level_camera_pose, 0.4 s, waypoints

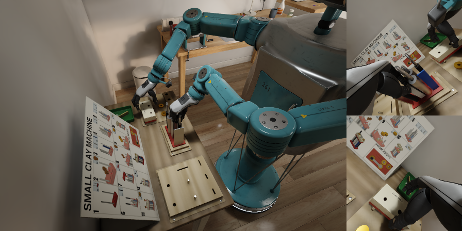R -154 588 640, 0 100 0, -95 0 -33, 80, tips 15 -1 125, 24 94 125, 6 94 125. L 6 536 483, -4 100 -1, 92 4 39, 0, tips 15 -39 125, 16 -56 126, 6 -45 62. Base. Camera 667, -2 72 69, 100 3 0
R462647410500600500405500467080t500500500i500500500m500500500 L502634371496600499592504539000t500500500i500500500m500500500 B500500500

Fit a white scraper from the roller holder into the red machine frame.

R462647410501600500405500467079i500501500 L502634371496600499592504539005t500507500i499495500m500501504
